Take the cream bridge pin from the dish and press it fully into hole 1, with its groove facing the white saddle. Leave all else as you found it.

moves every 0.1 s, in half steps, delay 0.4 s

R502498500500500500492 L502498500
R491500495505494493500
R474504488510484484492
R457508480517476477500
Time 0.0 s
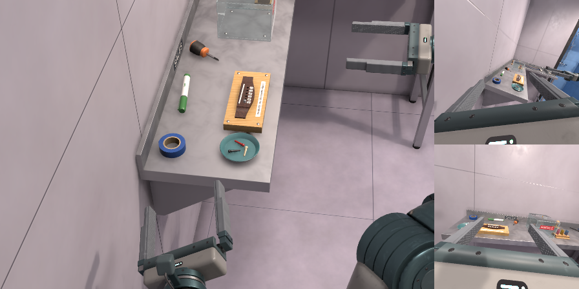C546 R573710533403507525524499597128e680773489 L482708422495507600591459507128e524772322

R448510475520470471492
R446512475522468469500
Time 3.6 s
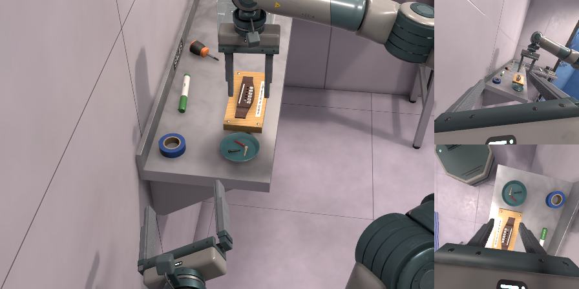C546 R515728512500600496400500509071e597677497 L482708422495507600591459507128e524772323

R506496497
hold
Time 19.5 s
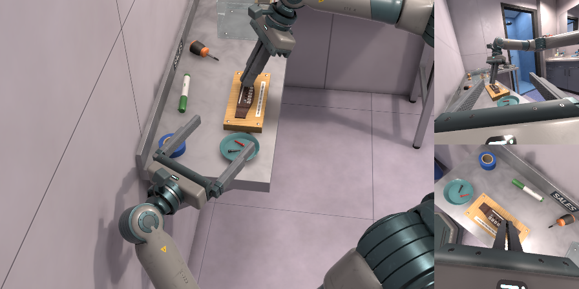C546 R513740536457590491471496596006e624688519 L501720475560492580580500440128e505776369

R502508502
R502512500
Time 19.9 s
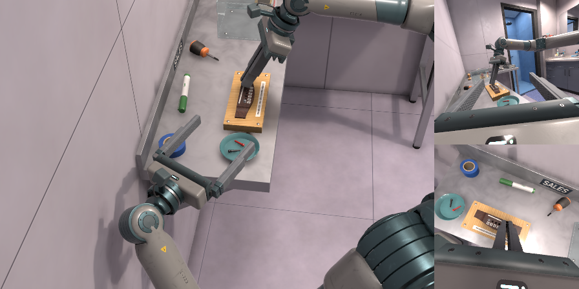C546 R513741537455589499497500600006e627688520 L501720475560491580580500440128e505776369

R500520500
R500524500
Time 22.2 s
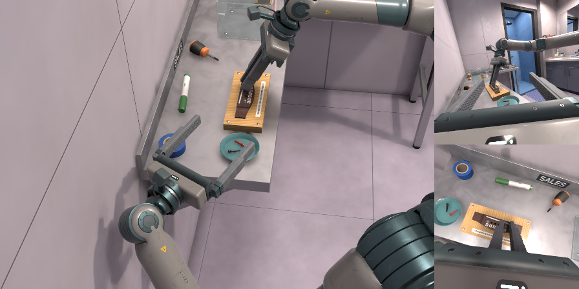C546 R513742537454589501501500600021e628688521 L501720475560492580580500440128e505776369

R571416474
R565424476500500500503
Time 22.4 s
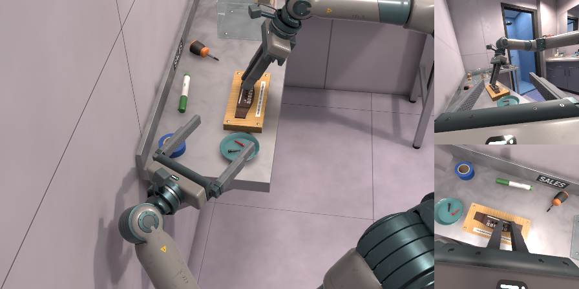C546 R515739536454589501501500600034e630686522 L501720475560491580580500440128e505776369

R550442481
R533464487
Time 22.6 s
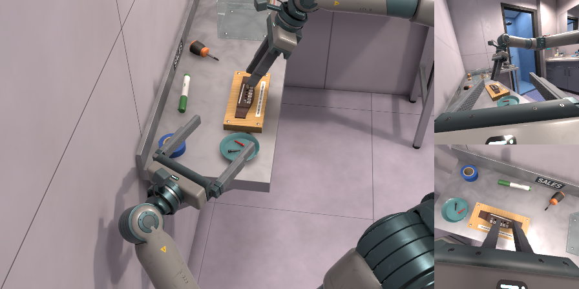C546 R519733534454589500501500600047e634683524 L501720475560491580580500440128e505776369

R517482492
hold
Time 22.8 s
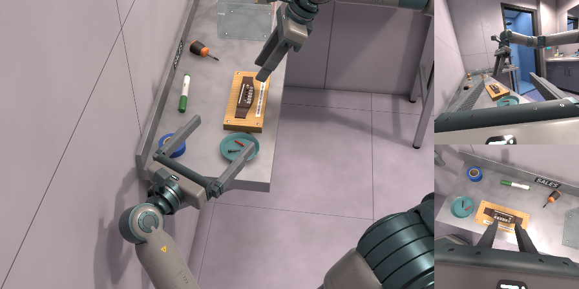C546 R523728533454589500501500600050e637681525 L501720475560491580580500440128e505776369

hold
hold
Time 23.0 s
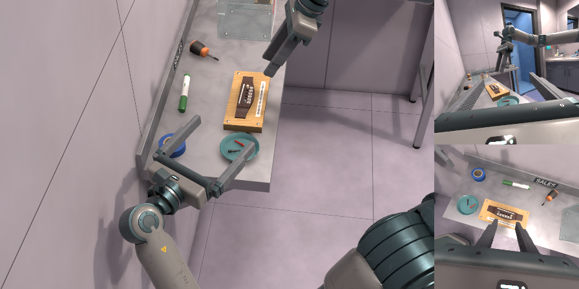C546 R527723531454589501501500600050e642678526 L501720475560491580580500440128e505776369

hold
hold
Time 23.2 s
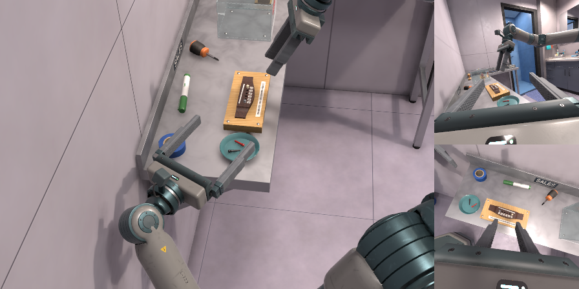C546 R528722531454589500501500600050e643677526 L501720475560491580580500440128e505776369

hold
hold
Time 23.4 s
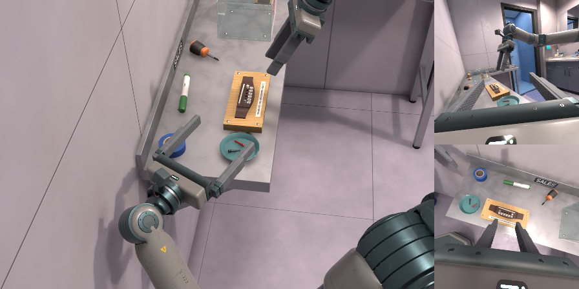C546 R528722531454589500501500600050e643677526 L501720475560491580580500440128e505776369

hold
hold
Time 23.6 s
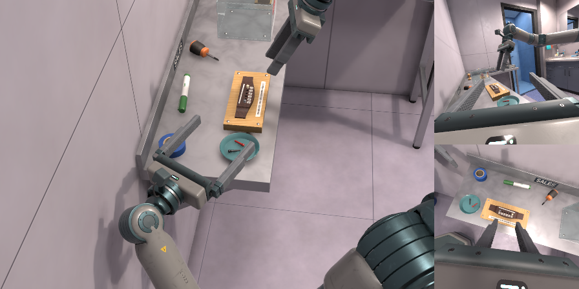C546 R528722531454589500501500600050e643677526 L501720475560491580580500440128e505776369

hold
hold
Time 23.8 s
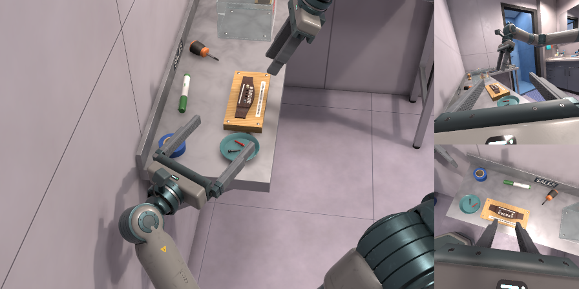C546 R528722531454589500501500600050e643677526 L501720475560491580580500440128e505776369

hold
hold
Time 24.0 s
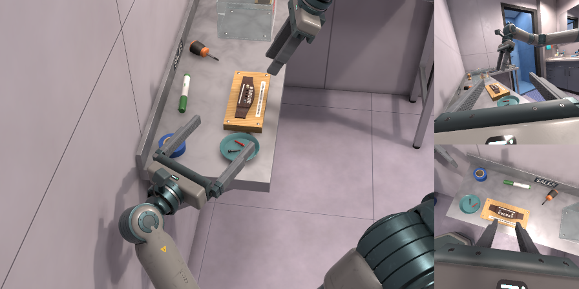C546 R528722531454589500501500600050e643677526 L501720475560491580580500440128e505776369

done
